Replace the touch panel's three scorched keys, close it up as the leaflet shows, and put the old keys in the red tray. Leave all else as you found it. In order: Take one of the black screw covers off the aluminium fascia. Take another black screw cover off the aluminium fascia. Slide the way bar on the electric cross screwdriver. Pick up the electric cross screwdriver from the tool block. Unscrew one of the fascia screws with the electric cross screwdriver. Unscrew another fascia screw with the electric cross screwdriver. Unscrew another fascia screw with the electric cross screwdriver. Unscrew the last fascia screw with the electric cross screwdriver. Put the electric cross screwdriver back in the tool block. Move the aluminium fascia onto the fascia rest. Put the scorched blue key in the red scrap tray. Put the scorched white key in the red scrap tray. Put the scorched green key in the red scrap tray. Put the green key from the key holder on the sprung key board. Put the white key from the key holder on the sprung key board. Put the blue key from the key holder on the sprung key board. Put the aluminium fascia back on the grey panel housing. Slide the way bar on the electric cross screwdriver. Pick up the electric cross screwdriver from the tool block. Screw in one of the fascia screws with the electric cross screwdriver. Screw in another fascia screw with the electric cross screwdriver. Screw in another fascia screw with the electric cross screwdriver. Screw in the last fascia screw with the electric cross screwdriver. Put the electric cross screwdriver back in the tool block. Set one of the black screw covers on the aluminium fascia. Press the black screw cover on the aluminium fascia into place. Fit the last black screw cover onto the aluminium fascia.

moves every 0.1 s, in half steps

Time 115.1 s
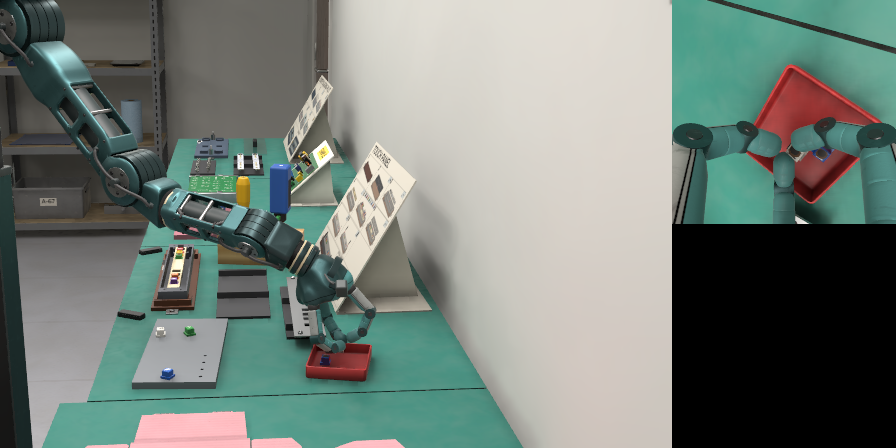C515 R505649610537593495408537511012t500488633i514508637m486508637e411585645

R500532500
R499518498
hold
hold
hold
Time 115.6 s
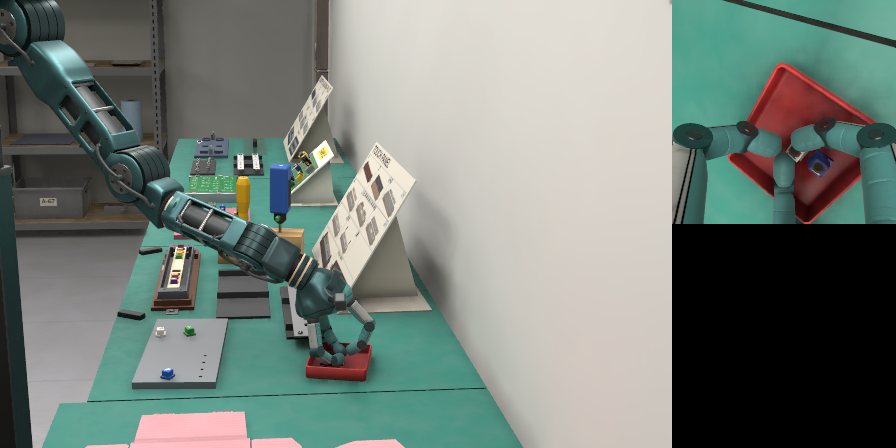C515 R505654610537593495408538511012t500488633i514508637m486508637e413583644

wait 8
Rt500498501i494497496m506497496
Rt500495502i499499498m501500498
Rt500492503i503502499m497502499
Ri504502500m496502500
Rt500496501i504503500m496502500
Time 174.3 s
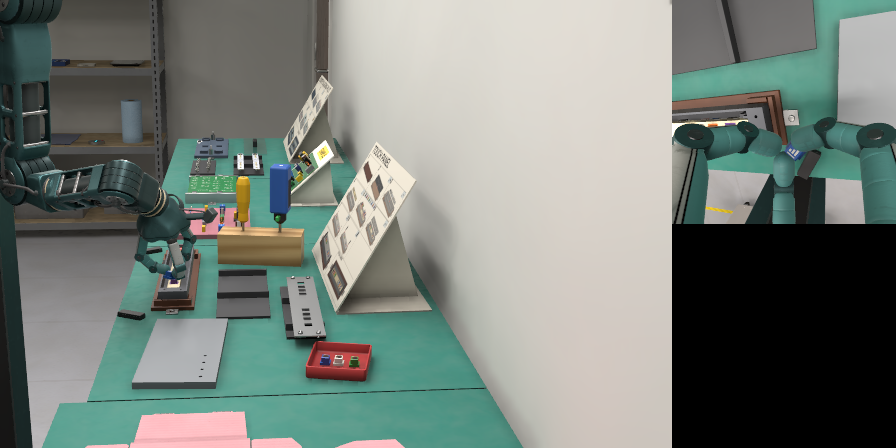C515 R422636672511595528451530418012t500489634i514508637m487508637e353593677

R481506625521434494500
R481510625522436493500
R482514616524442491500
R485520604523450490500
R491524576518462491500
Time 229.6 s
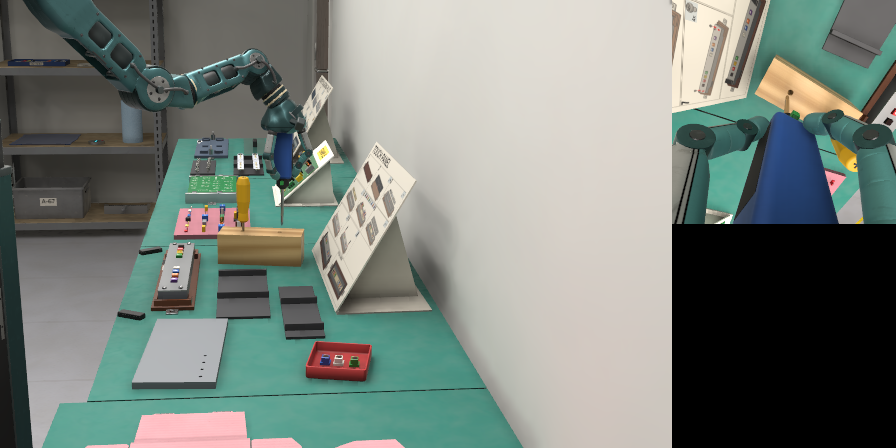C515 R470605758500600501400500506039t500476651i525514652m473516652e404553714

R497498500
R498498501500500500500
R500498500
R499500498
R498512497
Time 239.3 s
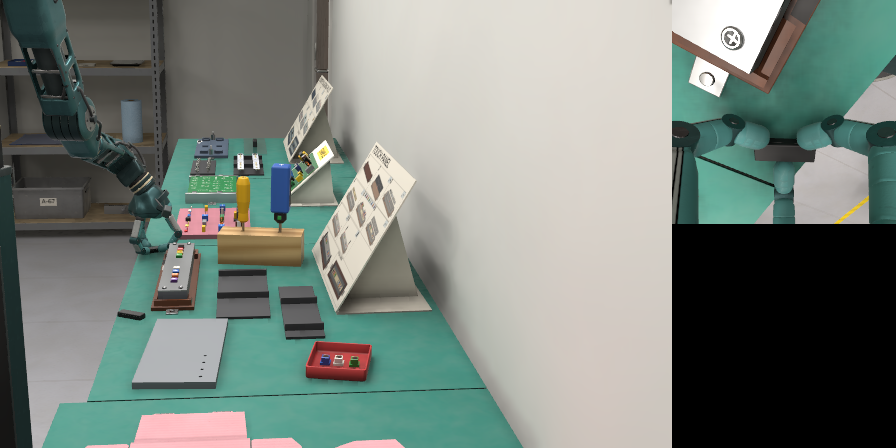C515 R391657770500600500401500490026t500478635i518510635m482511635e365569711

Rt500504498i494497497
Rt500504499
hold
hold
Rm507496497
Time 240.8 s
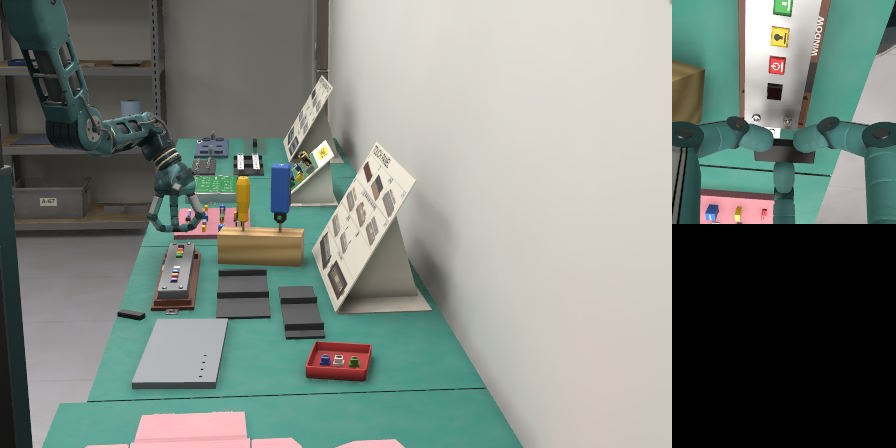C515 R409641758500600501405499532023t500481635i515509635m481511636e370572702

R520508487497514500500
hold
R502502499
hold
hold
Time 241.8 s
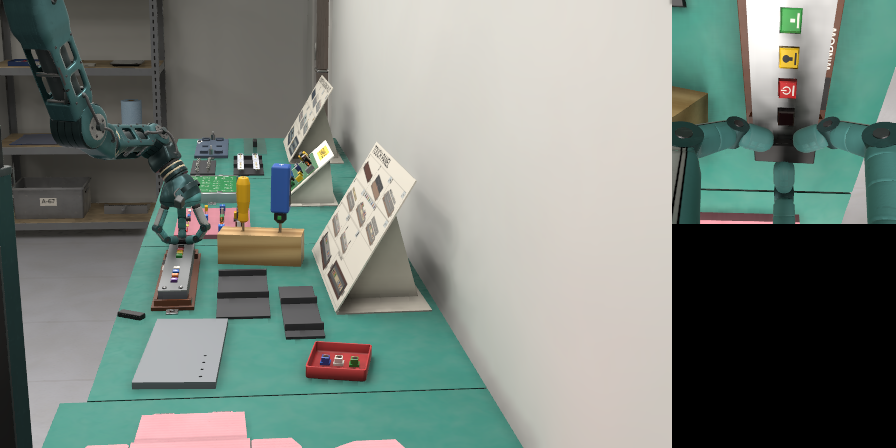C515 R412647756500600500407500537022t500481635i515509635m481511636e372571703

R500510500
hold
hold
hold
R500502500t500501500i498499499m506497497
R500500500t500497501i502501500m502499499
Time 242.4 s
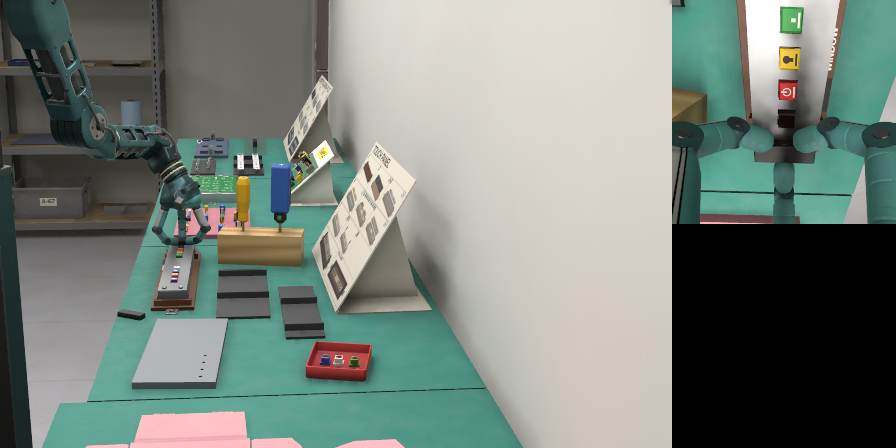C515 R412648756500600501407500537022t500481635i515509634m481511636e372571703

Rt500492502i507504502m497502500
Rt500491502i508505502m495503500
Rt500493502i508505502m494503501
Rt500497501i504502501
Rm499501500
Rt500501499
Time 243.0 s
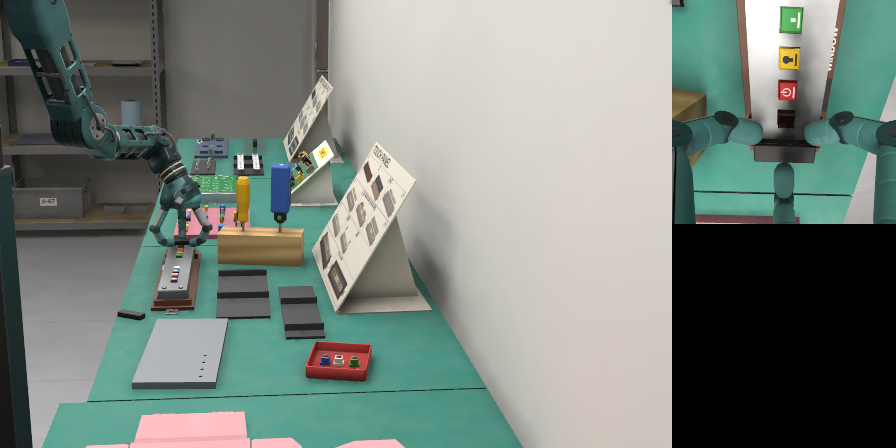C515 R412648756500600500407500537039t500472636i524514637m476514636e372571703

Rt500501499
hold
R500498500
R500488500
R498478501
R498474504
R498476504
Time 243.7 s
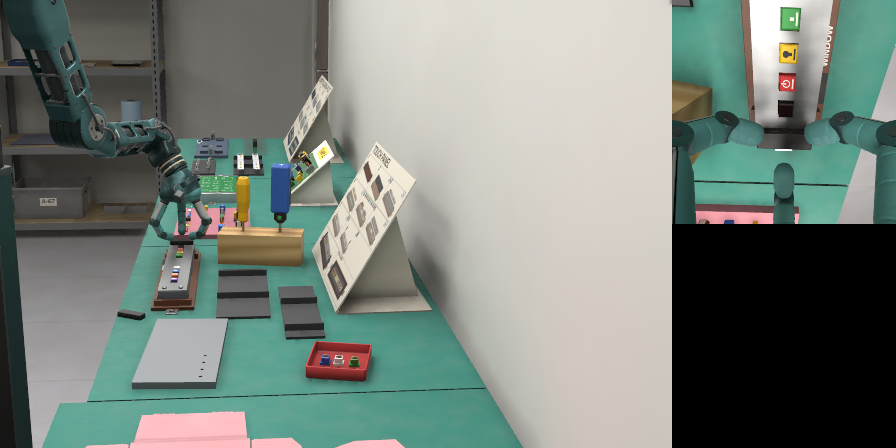C515 R412644756500600501407500537039t500472636i524514637m476514636e372572703

R500484503
hold
hold
hold
R501506482
R503512465
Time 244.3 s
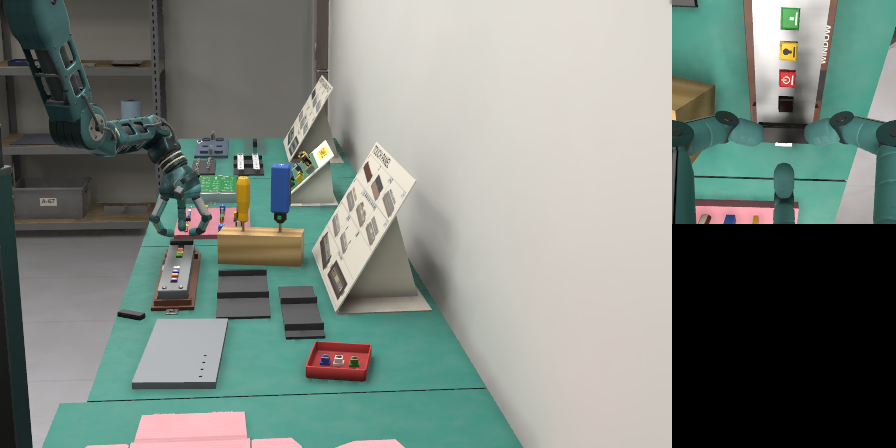C515 R412643756500600500407500537039t500472636i524514637m476514636e371572702

R504518466
R503518482
R502516493
R499514498
R500510500
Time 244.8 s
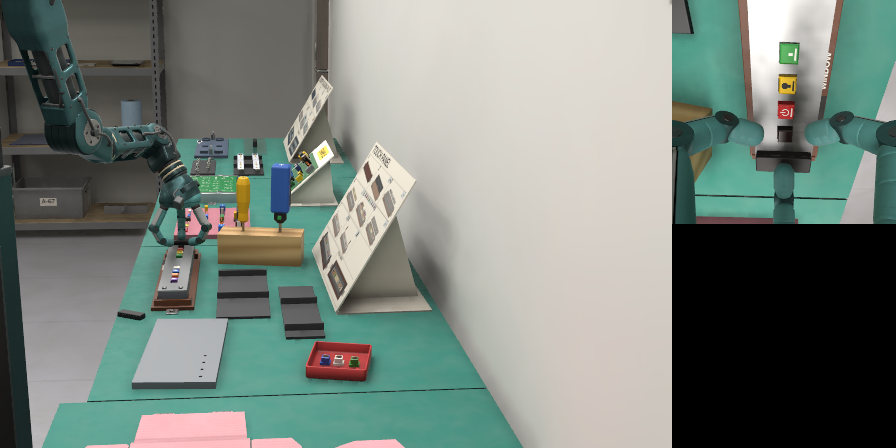C515 R412646751500600501407500537039t500472636i524514637m477514635e371573698

R499508498m499500502
R500508497
R500510497m498501504
R499512496
R499512496m497502505
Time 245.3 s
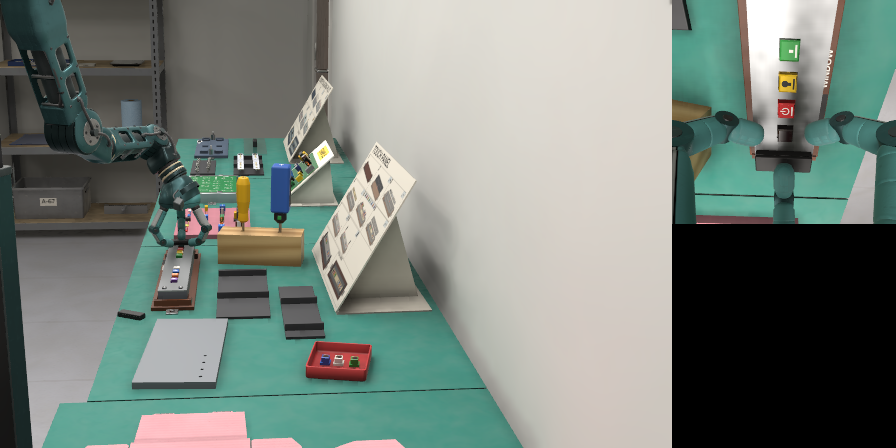C515 R412647752501600502407500537038t500473636i524514637m478513634e371573698

R499514496
Rm496502506
R501516494
R501518494m495503507
R499518493m494503508
R499518493m493504508
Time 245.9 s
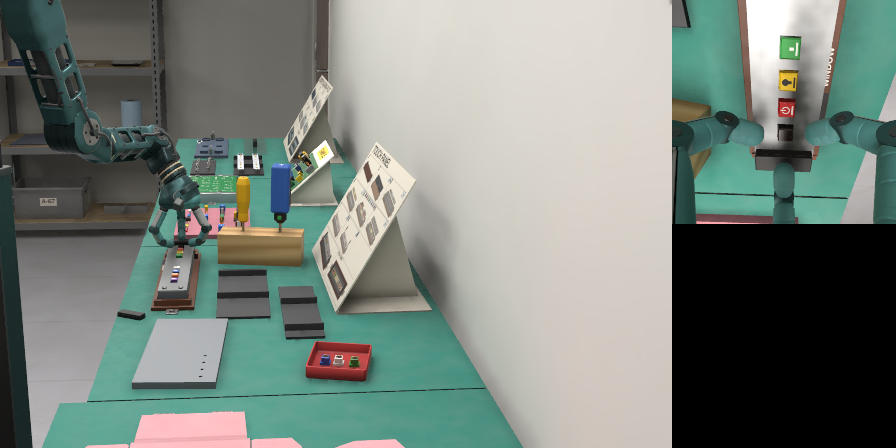C515 R412647752501600503407500537037t500473636i524514637m479512633e371573698

R499514493m492504509
R499508493m492505509
R499500493m491505509
R499492496
R498488504m492505507
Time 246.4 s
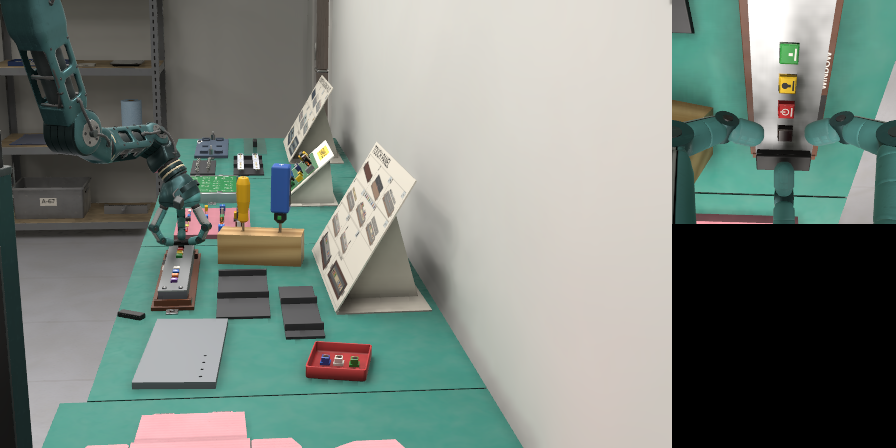C515 R412646751500600501407500537039t500473636i524514637m476514639e370574697

R498486514
R496486527m495503502
R496486534m502499497
R497490525m506497494
R499496511
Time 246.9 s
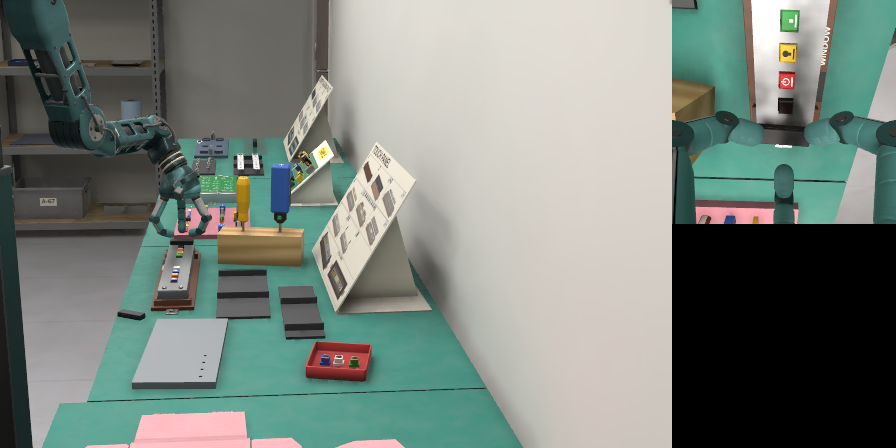C515 R412642757500600500407500537042t500472636i524514637m472516640e372572703

Rm504498497
hold
hold
hold
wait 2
R500510497500504500500
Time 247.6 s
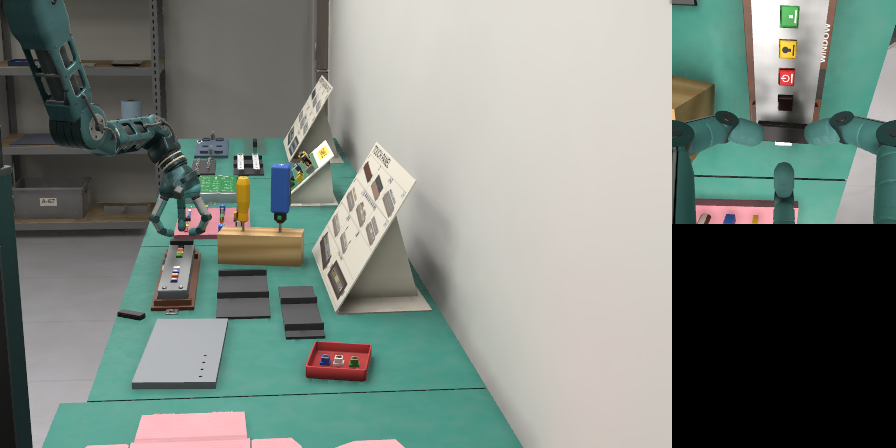C515 R412642757500600500407500537039t500472636i524514637m476514637e372572703

R500520497498508501500
R502522499
R501516502
R500514500
R499512498
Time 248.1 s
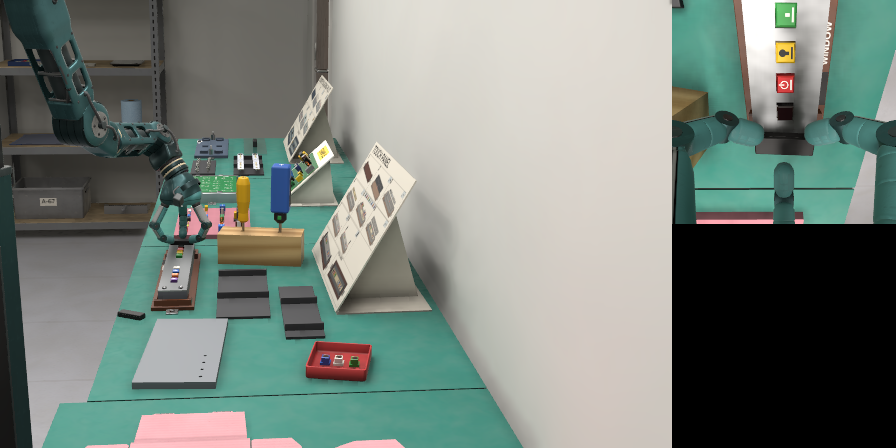C515 R412647757500600500409500541039t500472636i524514637m476514637e372571705

R500508500
R500504500
hold
hold
Rt500502500i497498500m503498499
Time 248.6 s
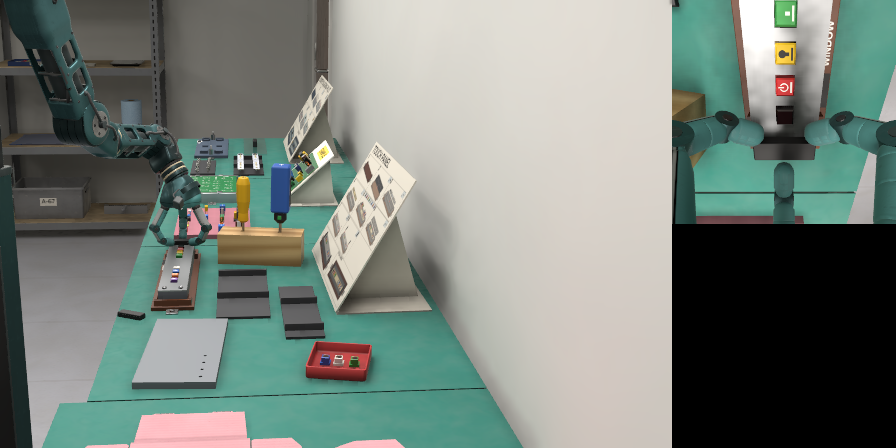C515 R412648757500600500409500540039t500473636i524514637m476514637e373570705

Rt500508500i493496500m508495499
Rt500511501i490494500m510494500
Rt500499500i499499499m501500499
Rt500498498i498499497m500500498
Rt500499496i497498495m503498495
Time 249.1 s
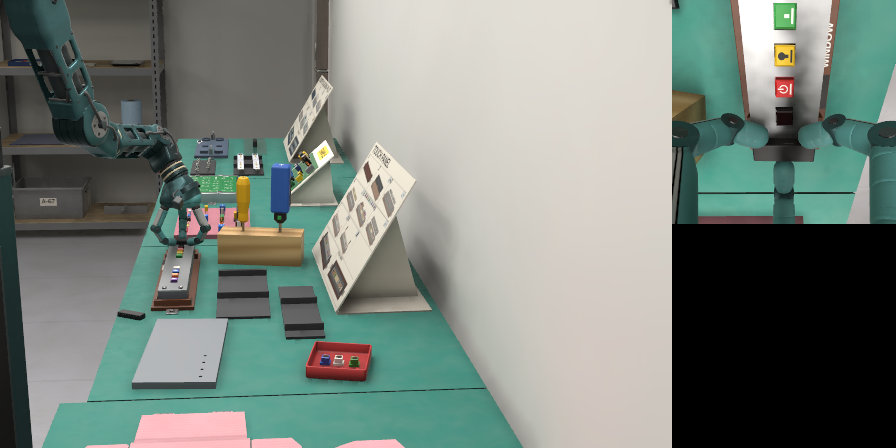C515 R412648756500600500409500540028t500476636i519511636m481511635e373571705

Rt500499499i499499498m501500498
Rt500502500i497498499m502499500
Rm503498500
Rt500503499i496498498m504498499
Rt500503499i495497498
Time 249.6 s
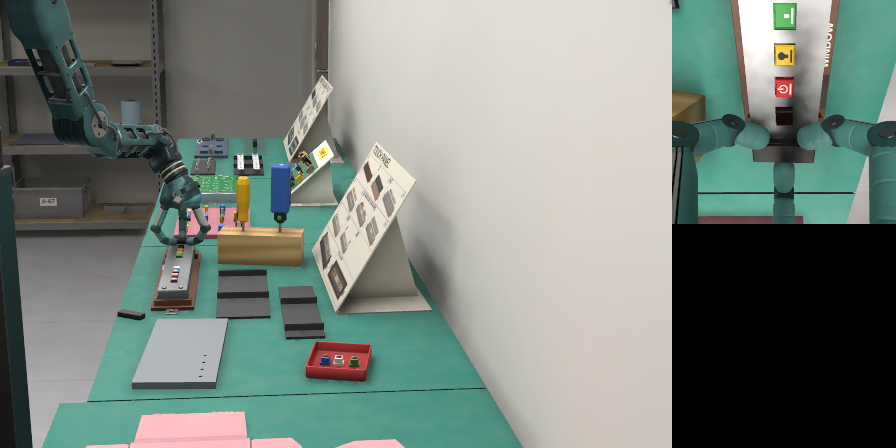C515 R412648756500600500409500540027t500477635i519511635m482510635e373571705

Rt500504498i494497497m505497497
R500494503
R500488503
R500490500t500502499i496498498m504497498
Rt500501500i497499499m503498499
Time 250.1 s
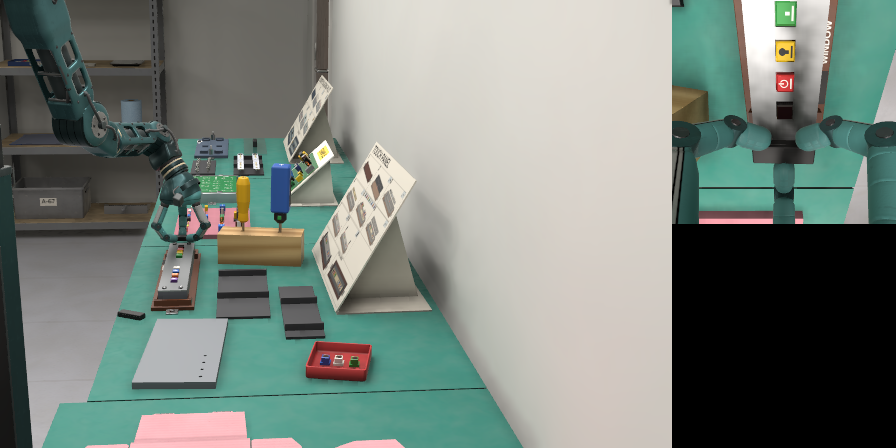C515 R412646757500600500408500540025t500479635i517510635m482510635e372571705

R500500497500502500500
hold
hold
R500480500500498500500
R499462498
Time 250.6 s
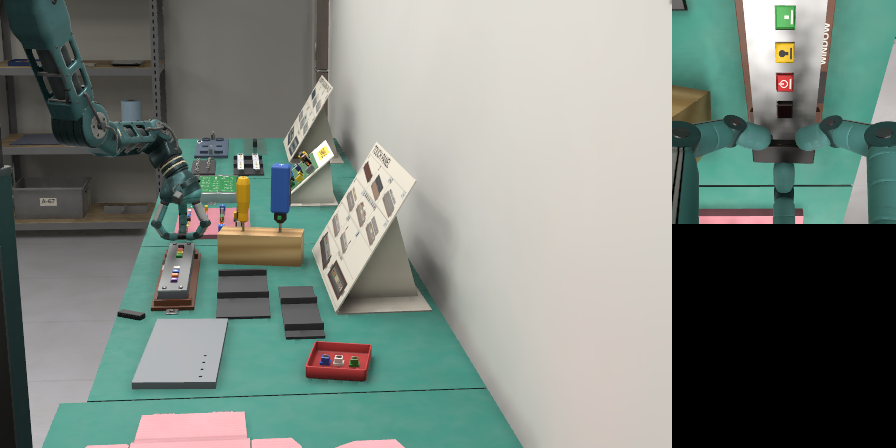C515 R412644757500600500409500540025t500479635i517510636m482511636e372571704

R499458498500496500500
R500468497500496500500t500502499i497498498m504497498
R500482497t500501499m504498498
hold
hold
hold
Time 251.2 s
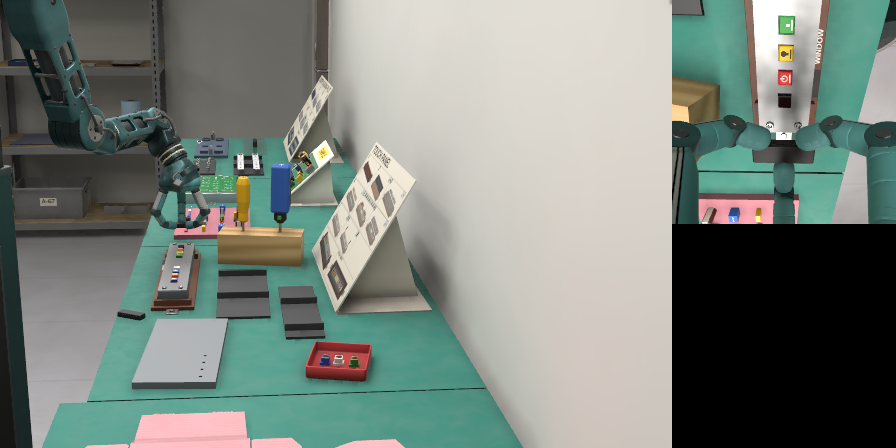C515 R412638756500600500408500539025t500479635i517510636m482511636e371572702

R501520502
R498538501
R498546501
R500540503
R501530502
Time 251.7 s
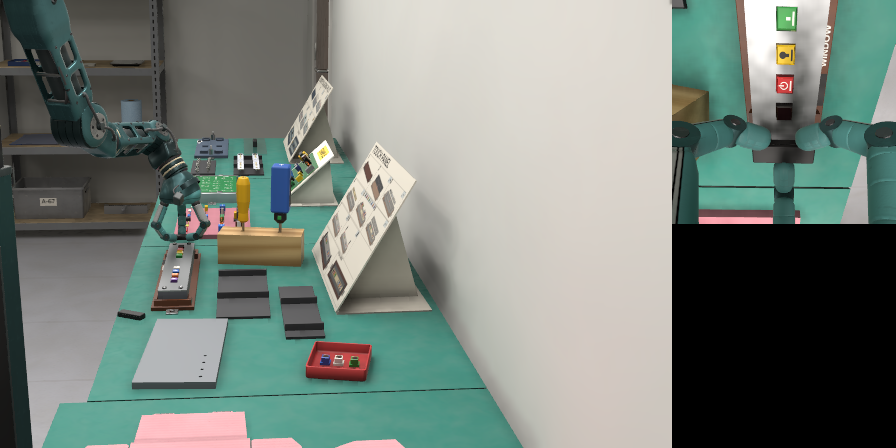C515 R412646756500600500408500539025t500479635i517510636m482511636e372571704

R500518500
hold
hold
Rt500502499i497498498m505497497
Ri496498498m506497497
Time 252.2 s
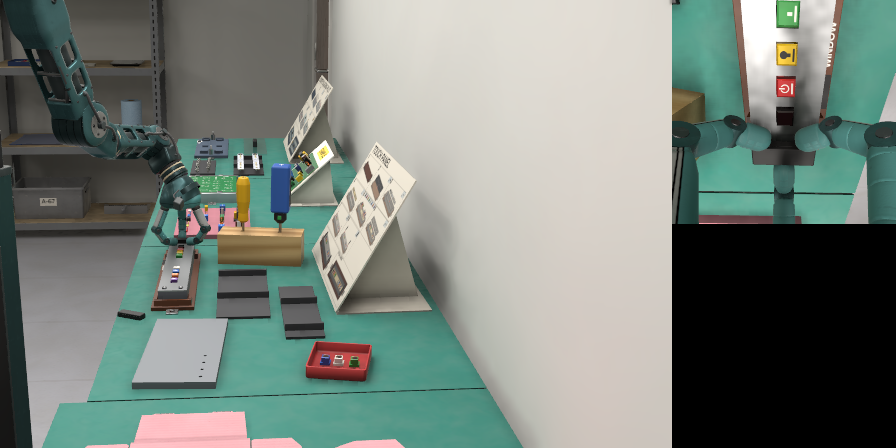C515 R412648757500600500408500539025t500479635i517510635m482511635e372571705

hold
R500502500t500501500i499499499m503498499
R500500500t500496501i503502501m498501501
Rt500494502i507504502m495503502
R500500500t500493502i507504502m494503502
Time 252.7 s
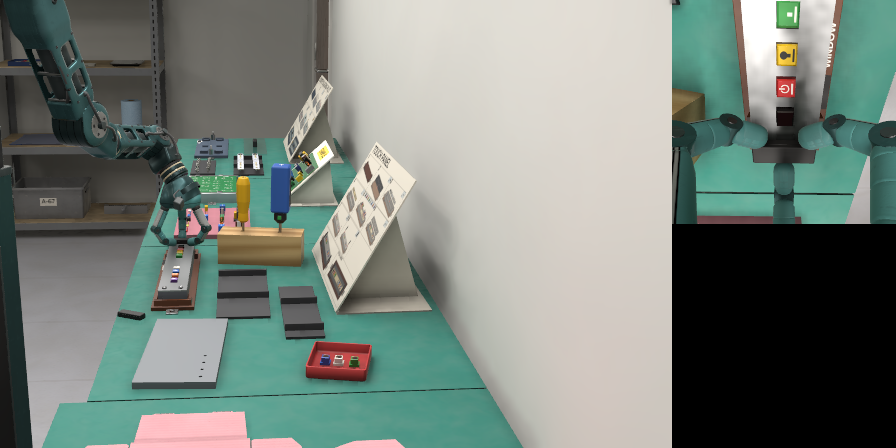C515 R412648756500600500408500539033t500475636i521512636m479512636e372571705

Ri506503501
Rm498501500
Ri501500500
R500500500t500501500
Rt500501500
hold
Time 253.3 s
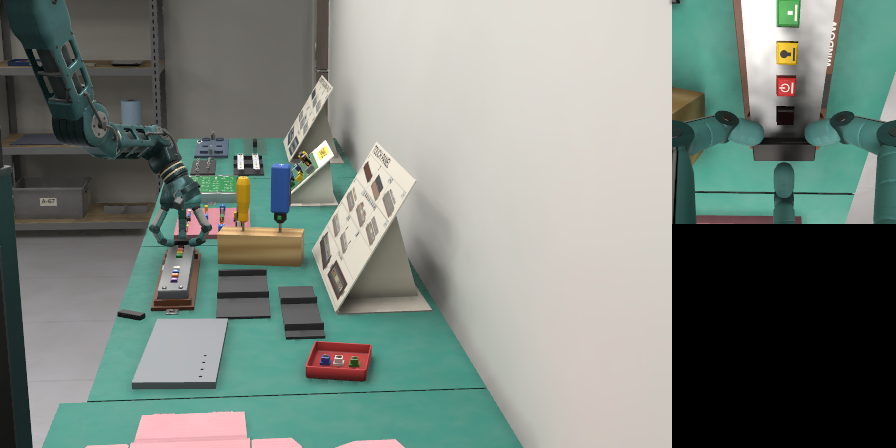C515 R412648757500600500408500539039t500472637i524514636m476514636e372571705

R500498500
R500488500
R500476500
R498472501
R498474501
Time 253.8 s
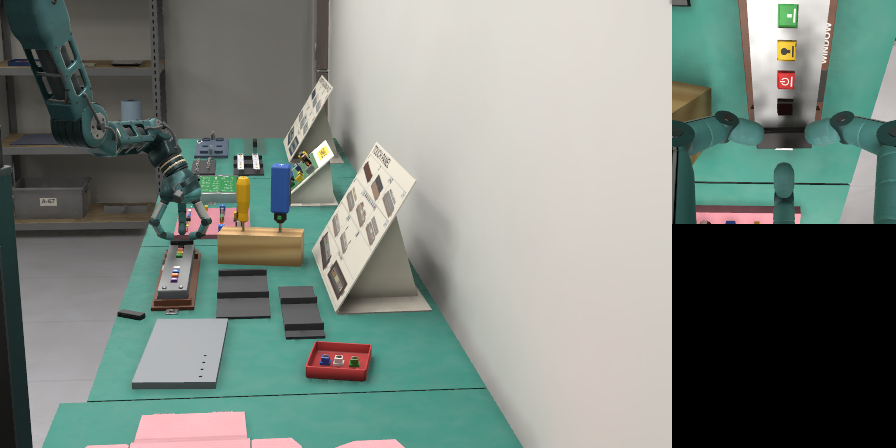C515 R412644757500600500408500539039t500472637i524514636m476514636e372571704

R498482501
hold
hold
hold
R505506483
R507514467
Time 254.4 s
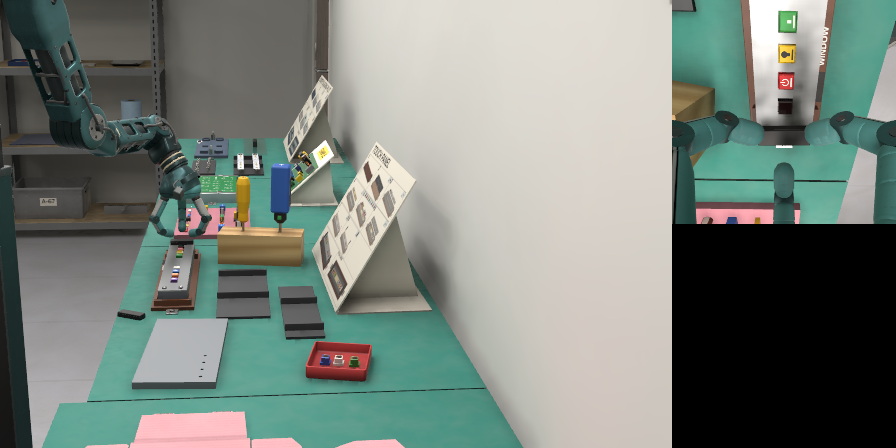C515 R412643755500600500408500539039t500472637i524514636m476514636e372572703

R505520465
R502518480
R501516492
R500514497
R500510500
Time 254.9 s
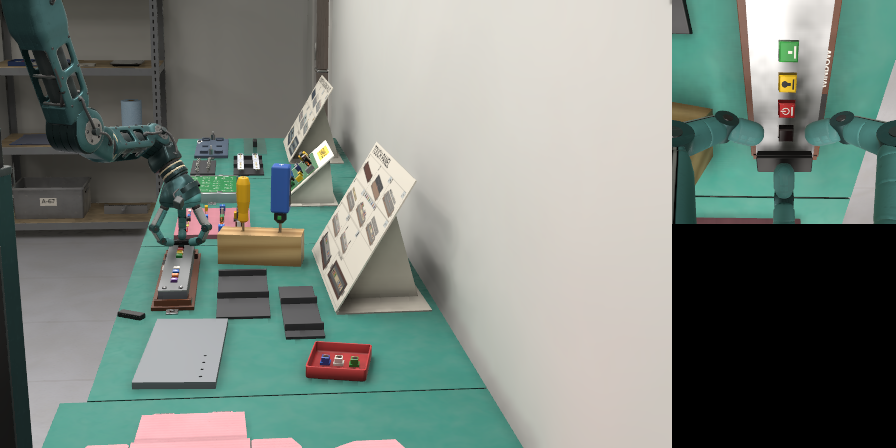C515 R413647752500600501408500539038t500472637i524514636m477513634e371573699

R499510498
R500510497m498501503
R500510497m498501504
R499512496m497502505
R499514496
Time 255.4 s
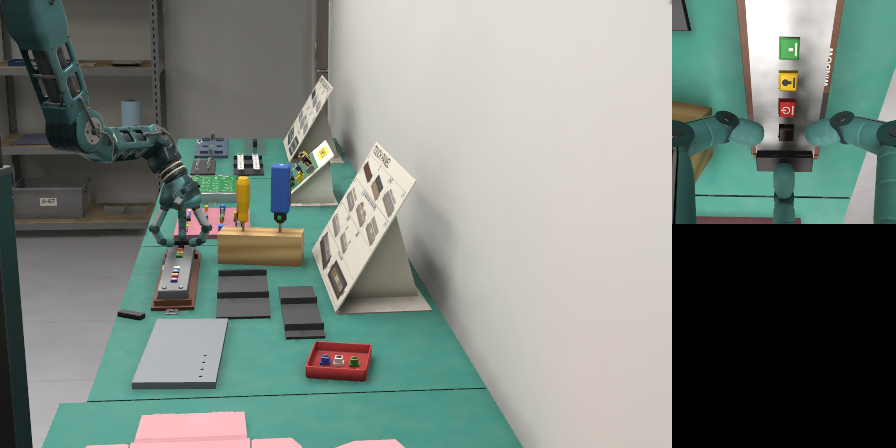C515 R413647752500600502408500539038t500472637i524514636m478513633e371573699

Rm496502506
R501516494m495503506
R501516494m495503507
R501516494m494503507
R501518494496500501500m493504508
hold
R501514494m492505509
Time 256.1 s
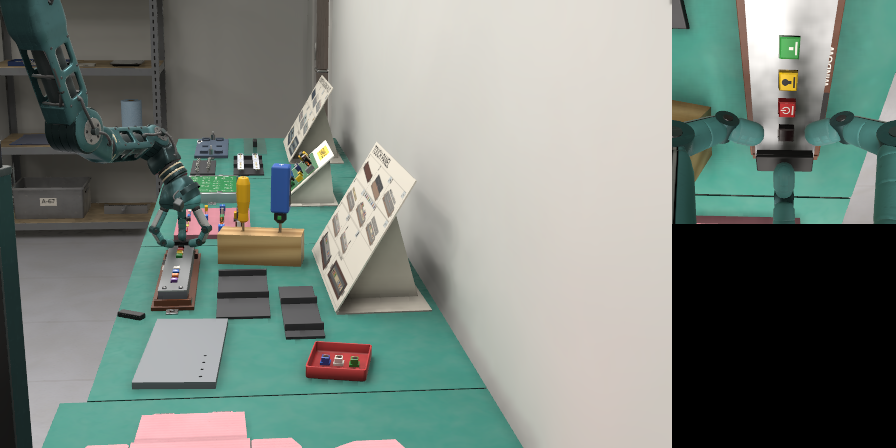C515 R412647752500600502408500538037t500473637i524514636m479512633e371573699

R501506494
R501498494m491505510
R500492497m491505509
R498488504m491505507
R498486514
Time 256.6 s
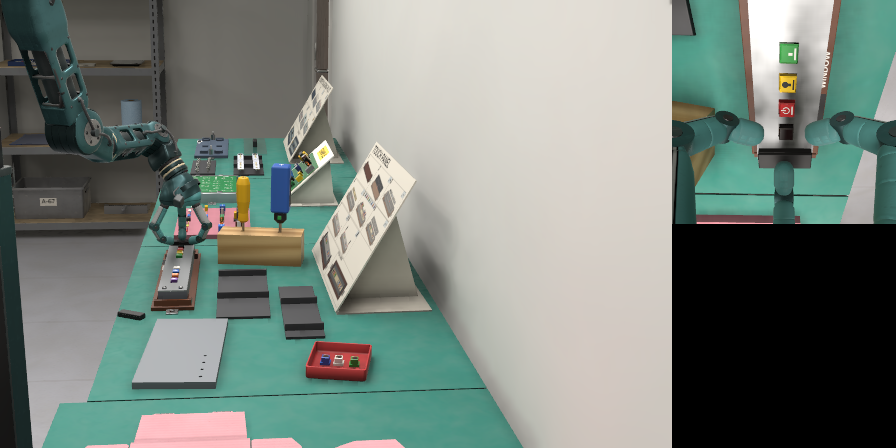C515 R413645751500600501408500538041t500473637i524514636m474515641e371573698

R495484529m495503502
R496484537m502499497
R496490527m506497494
Rm506497494
hold
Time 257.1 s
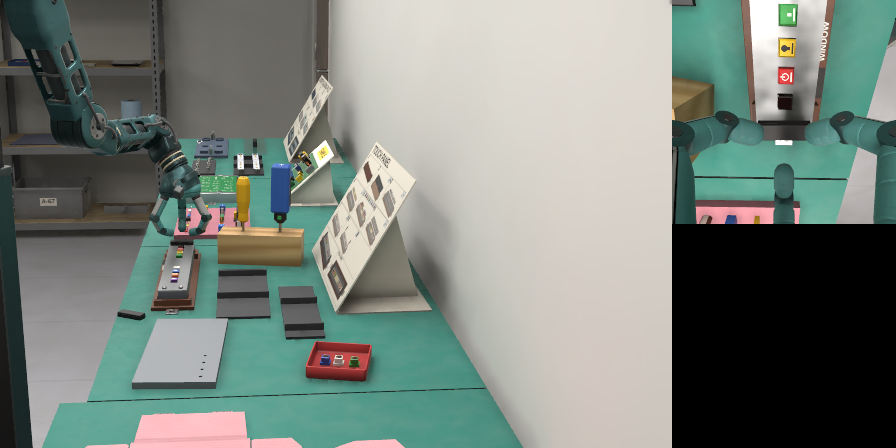C515 R412642757500600500408500538041t500472637i524514636m474515638e372571704

hold
R500510497500502500500
R500520497500504500500
R500522497500504500500
R500518500
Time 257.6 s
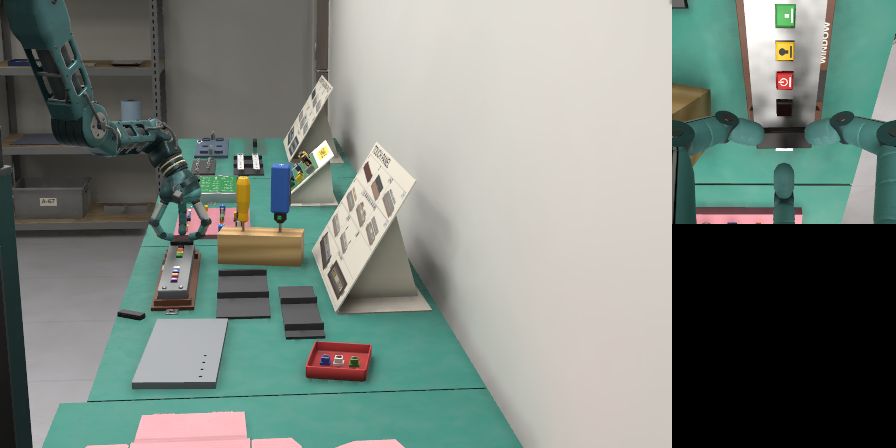C515 R412645757500600500408500540040t500472637i524514636m475514637e372571704

R500514500
R500512500
R500508500
hold
hold
Rt500503500i498499500m503499500
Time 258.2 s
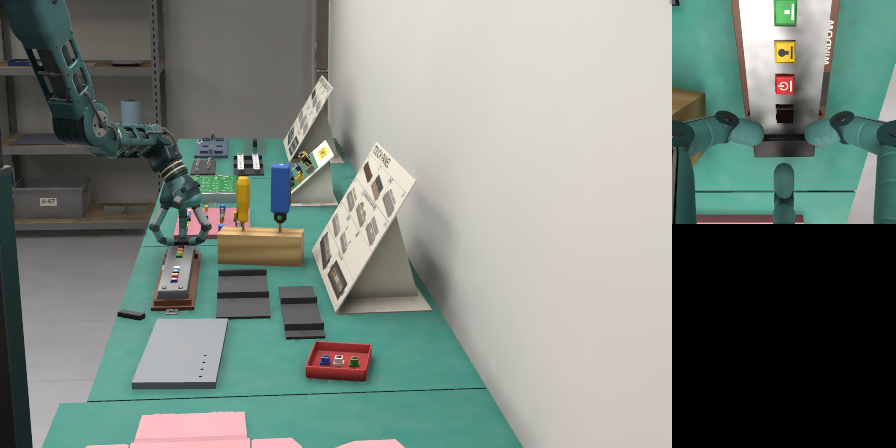C515 R412648757500600500409500540040t500472637i524514636m475514637e373570705

Rt500508500i493496500m507496500
Rt500511500i490494500m510494500
R500500500t500499499i499500499m501500499
Rt500499497i499500497m500500497
Rt500500496i497498496m502499496
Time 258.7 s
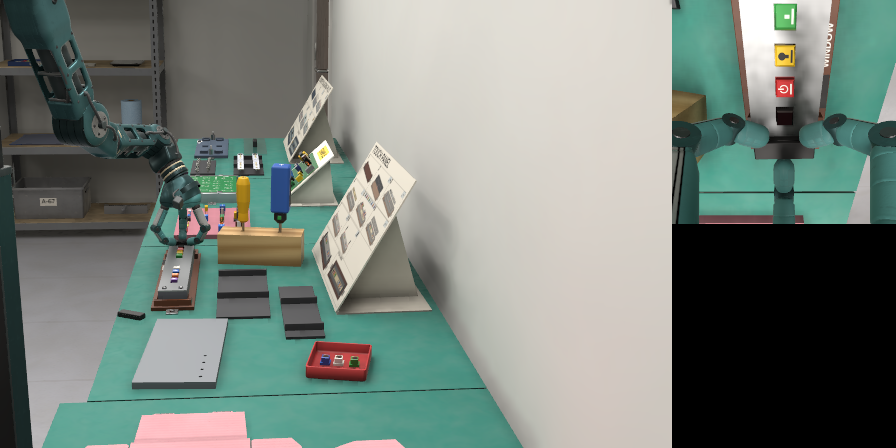C515 R412648756500600500409500541030t500476636i521512636m481511636e373571705

Rt500504498m504498498
Rt500504499i494497498m504498499
Rt500504499m504498499
Rt500504499i494496497
Rm505497498
Rt500504499i493496497
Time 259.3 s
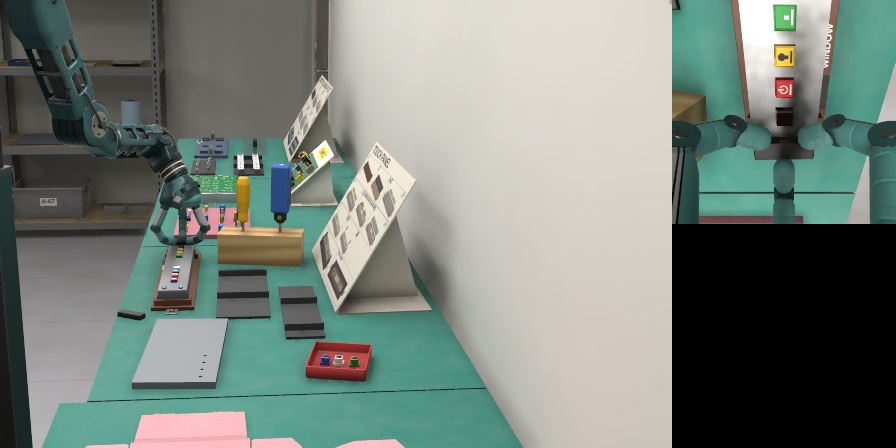C515 R412648756500600500409500541026t500479635i519511636m483510634e372571705

R501494504t500504498m506497497
R501490504
R501490504t500505498i493496496m507496497
hold
hold
hold
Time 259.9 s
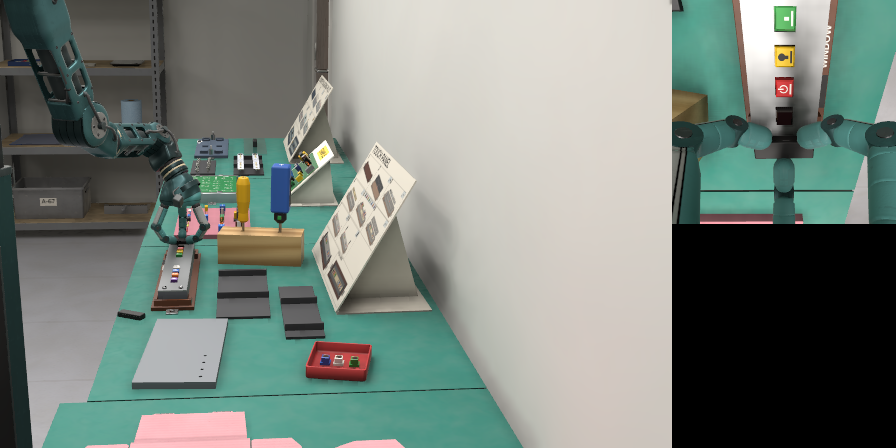C515 R412647756500600500409500540025t500480637i518511637m483510635e372571704

R499492506
R499490506
hold
hold
hold
R501500507
